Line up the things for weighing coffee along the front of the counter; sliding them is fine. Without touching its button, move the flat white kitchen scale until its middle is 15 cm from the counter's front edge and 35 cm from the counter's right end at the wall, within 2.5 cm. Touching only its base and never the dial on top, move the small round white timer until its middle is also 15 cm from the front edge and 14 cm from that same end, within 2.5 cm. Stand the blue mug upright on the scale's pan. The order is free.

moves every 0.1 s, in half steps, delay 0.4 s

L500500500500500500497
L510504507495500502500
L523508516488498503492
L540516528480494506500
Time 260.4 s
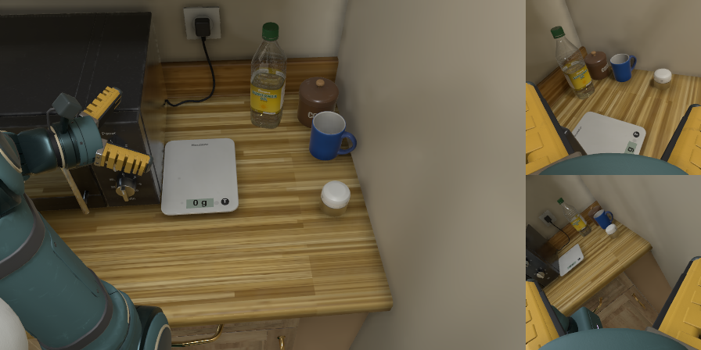C552 R536628234520520596589538474087e462564177 L452628375581520555547534419087e445560297

L554526540472492511494
L560534547469490514500
L560542551468488516494
L554548553468484516500
L550554557467482517494
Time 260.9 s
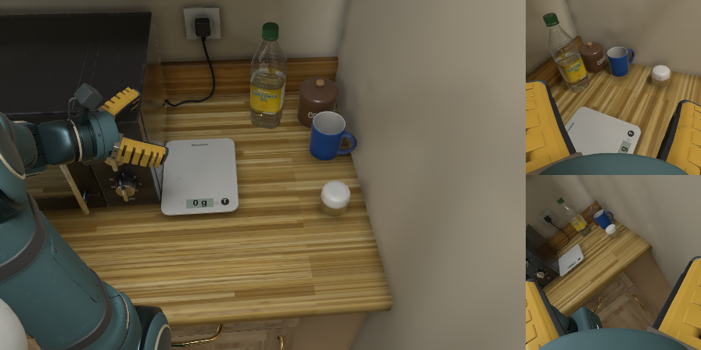C552 R536628234520520596589538474087e462564177 L458631380579529554548526416077e446560297

L545558559469482518500
L539560561472480517495
L532562562473476518500
L525562563476474517494
L518562569477472516500
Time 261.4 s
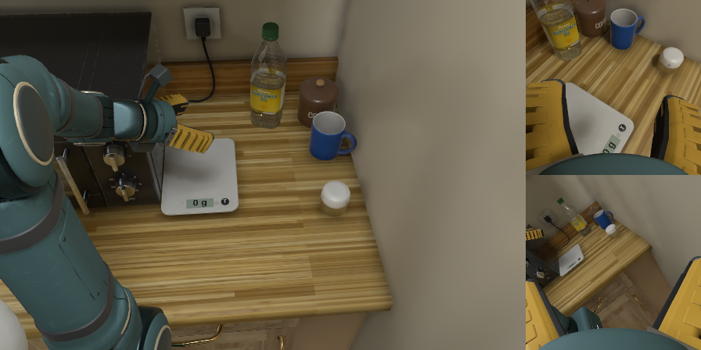C552 R536628234520520596589538474087e462564177 L473643394566556551556509418067e448560305

L511560570478470514494
L505556573481466511500
L496548572485464508494
L489544568488464507500
L485542568493462505494
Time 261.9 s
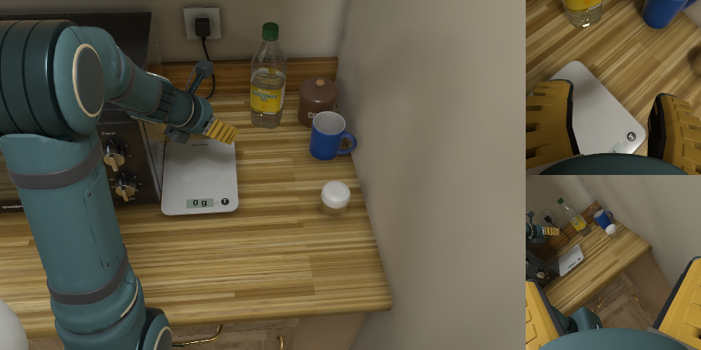C552 R536628234520520596589538474087e462564177 L480661413542577547574500433055e453565330

L478540563498462504500
L474540558501462503493
L468540551504460502500
L466542543508462502493
L463544535512462503500
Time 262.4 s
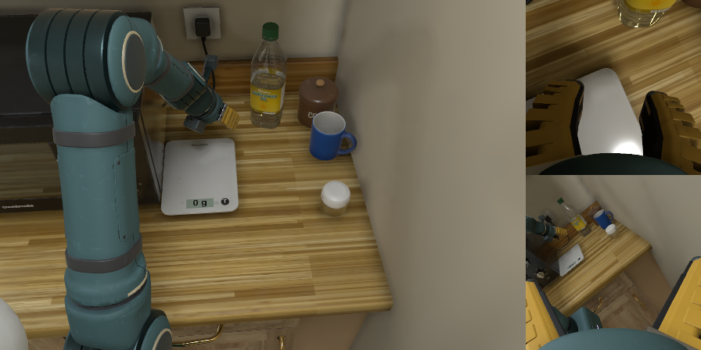C552 R536628234520520596589538474087e462564177 L478673430524584549591499459048e457572344

L460544527515464505494
L464544520517466506500
L463544511516470508496
L472536507514476507500e515526525
L481526502511484505500
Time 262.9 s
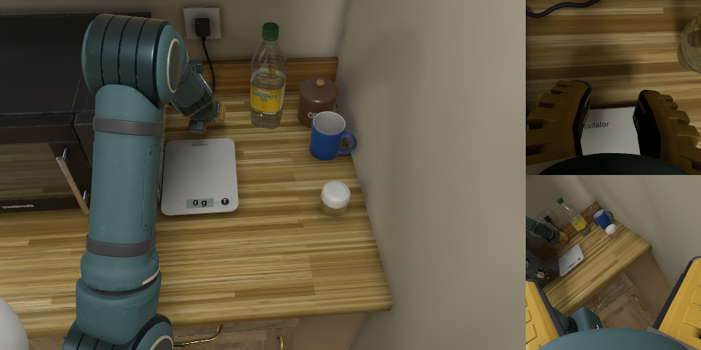C552 R536628234520520596589538474087e462564177 L470684443503580559600502493035e464581356

L489514499506492505500
L492506498503496504500
hold
L500500500
hold
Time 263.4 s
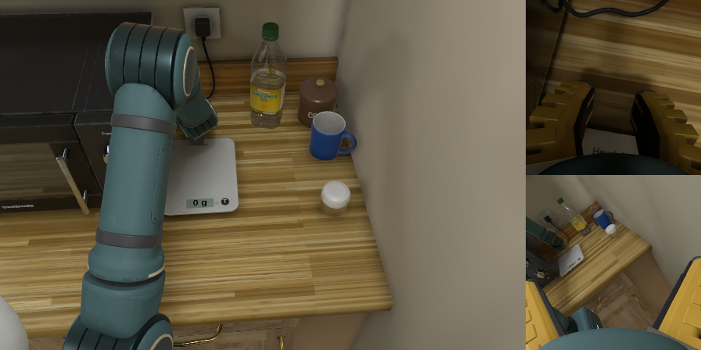C552 R536628234520520596589538474087e462564176 L462693445485572568599507515033e467588363

L500512504
L499528511
L500538509
L502536501
L502522486
L507508468498500499500
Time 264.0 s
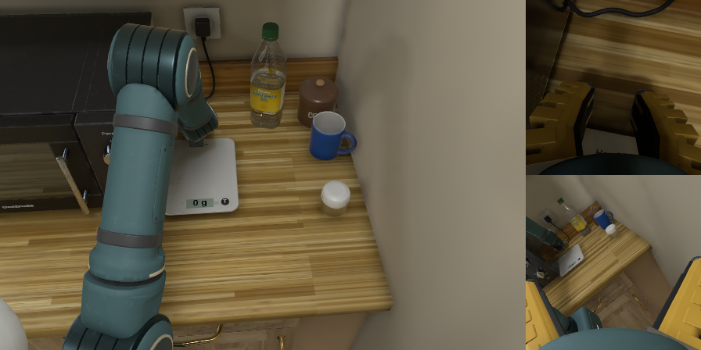C552 R536628234520520596589538474087e463564176 L462694445483571568598508516033e467590364

L511500450
L515502432496500498500
L518502422496500498496
L517504424496500500500
L517504424496500500500
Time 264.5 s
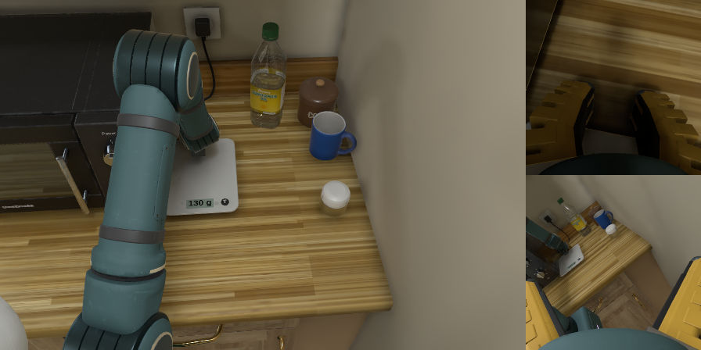C552 R536628234520520596589538474087e463564176 L462701444483571568598508516033e467593367

L518504422496500500500
L517504424496500500500
L517504424496500500500
L517504424496500500500
L517504424496500500500
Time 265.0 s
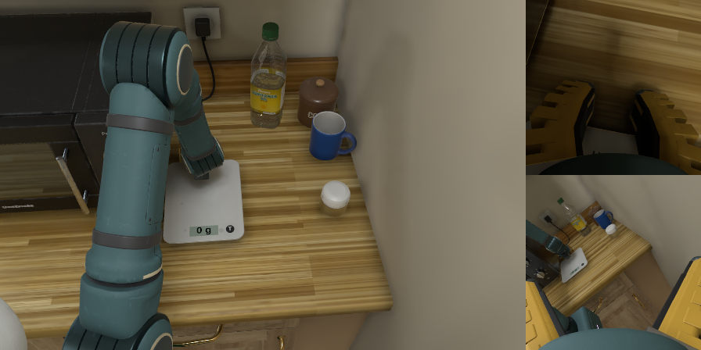C552 R536628234520520596589538474087e463564176 L466701425484573566598508516031e466587362

L515502436
L510502452
L505504471498500499500
L504504487
hold
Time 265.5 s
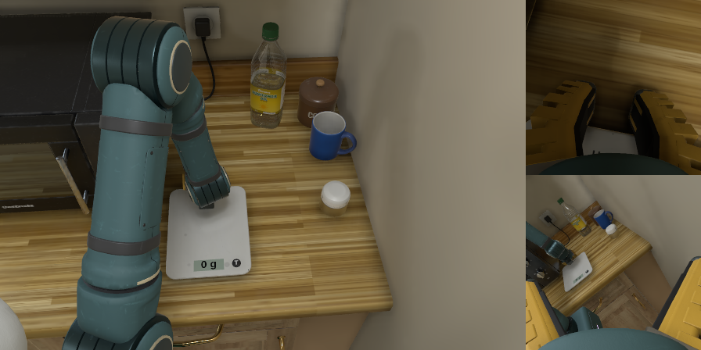C552 R536628234520520596589538474087e463564176 L470701405484575564598508516031e467582357

hold
L502500496
L504486506497504501500
L508466520497510501504
L525452541498518499500
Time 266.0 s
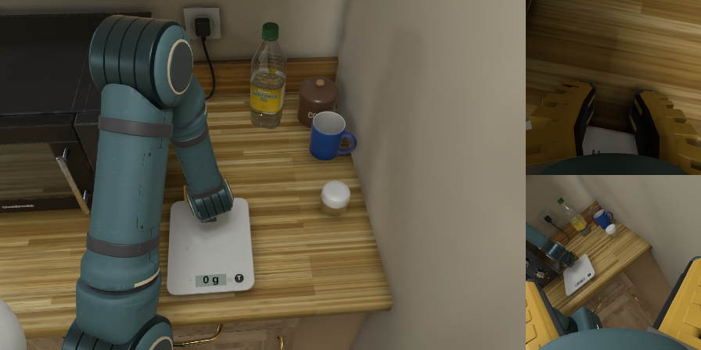C552 R536628234520520596589538474087e463564176 L472701399484576563598508516031e467581356

L544450557498526499500
L563456564497534501500
L574466563499536502500
L581474557499536502500
L589480550498538499500
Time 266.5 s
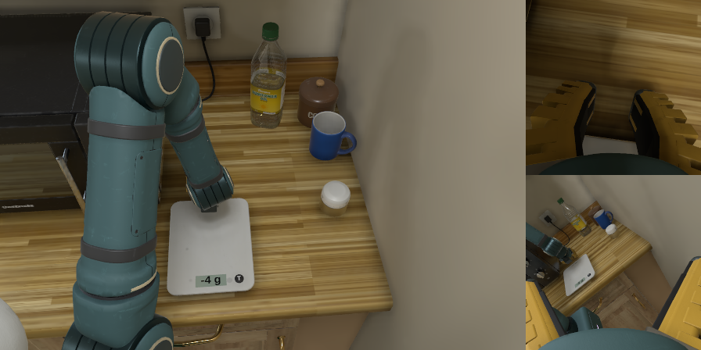C552 R536628233520520596589538474087e463564176 L476693404490577563600508506036e464576349

L595482542499538497500
L595486533501536498500
L598484527501536498500
L600482522499538497500
L594480517499536497500
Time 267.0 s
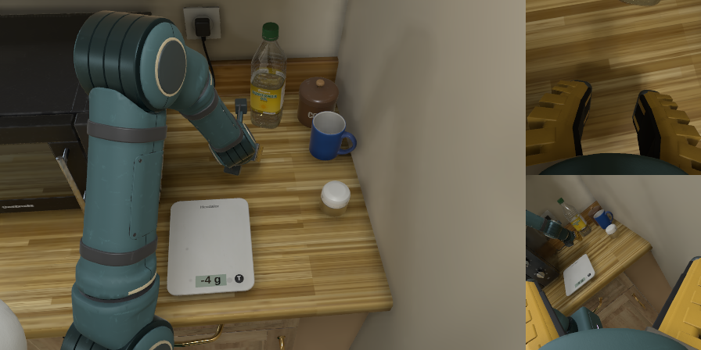C552 R536628234520520596589538474087e463564176 L495686419509578562596509475037e467577350

L584476514499536497500
L572470512497538496500
L557470510496536498500
L545472508496536498500
L538478505497538496500
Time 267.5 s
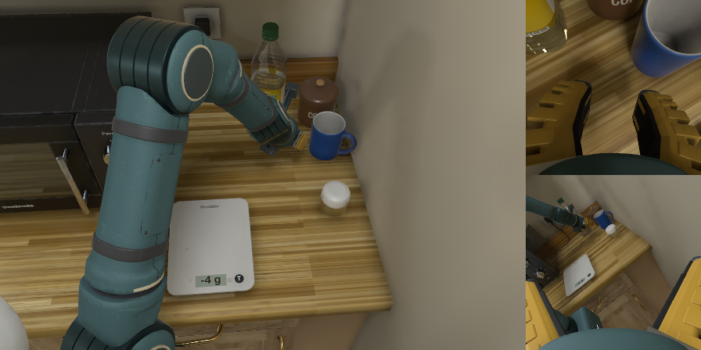C552 R536628234520520596589538474087e462564176 L523681426532578554581507441037e475581353

L527488504500536496500
L523496502503536495500
L522500500503534493500
L521502499503530493500
L514504498501522494500
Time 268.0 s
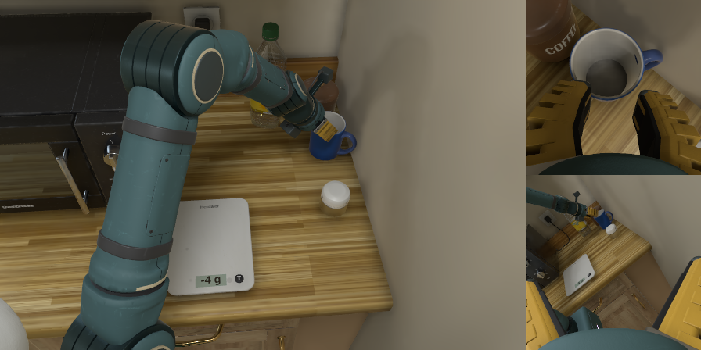C552 R536628234520520596589538474087e463564176 L536675428548578539559504419037e475583355

L510504498500516496500
hold
hold
hold
L504514500
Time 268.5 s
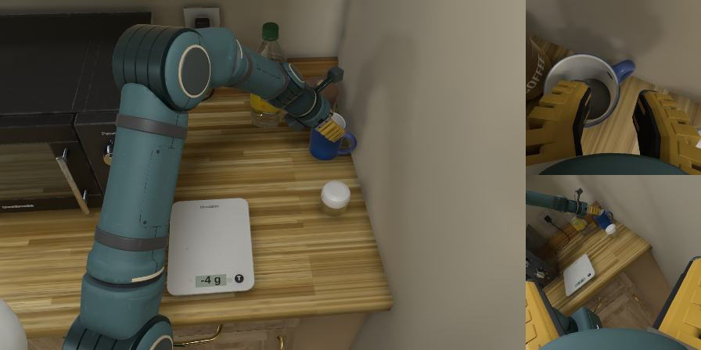C552 R536628234520520596589538474087e463564176 L541675428561575525534503406037e471587361

L510528503
L512538503
L512538503
L508532502
L506526501
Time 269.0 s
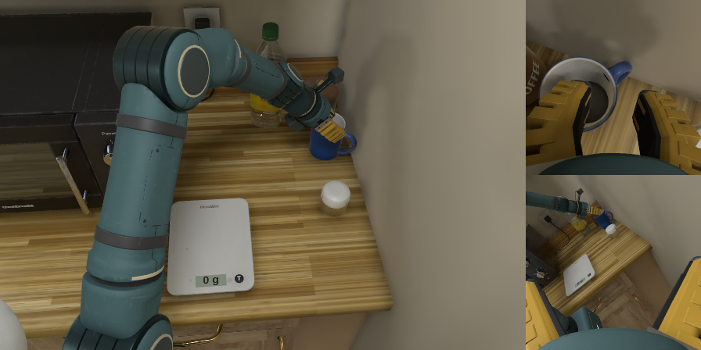C552 R536628234520520596589538474087e463564176 L542676428563574523531503405037e471589363

L504514502
hold
hold
L500498500500500500462
hold
